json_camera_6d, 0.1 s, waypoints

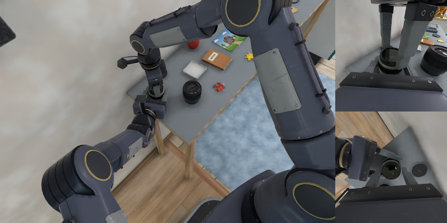R -45 -92 791, 7 50 87, -26 -83 50, 62. L -40 -79 832, 24 -70 68, 97 17 -17, 63. Base. Camera 710, -7 -49 -87
{"right": {"position": [-0.045, -0.092, 0.791], "rotation": [-0.964, 0.257, -0.068, -0.256, -0.829, 0.496], "gripper": 0.062}, "left": {"position": [-0.040, -0.079, 0.832], "rotation": [-0.007, -0.699, -0.715, 0.971, 0.166, -0.171], "gripper": 0.063}, "base": [0.000, 0.000, 0.000]}

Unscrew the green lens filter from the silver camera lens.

{"right": {"position": [-0.045, -0.092, 0.792], "rotation": [-0.963, 0.261, -0.071, -0.261, -0.829, 0.495], "gripper": 0.046}, "left": {"position": [-0.039, -0.079, 0.831], "rotation": [-0.005, -0.701, -0.713, 0.969, 0.173, -0.177], "gripper": 0.053}, "base": [0.000, 0.000, 0.000]}
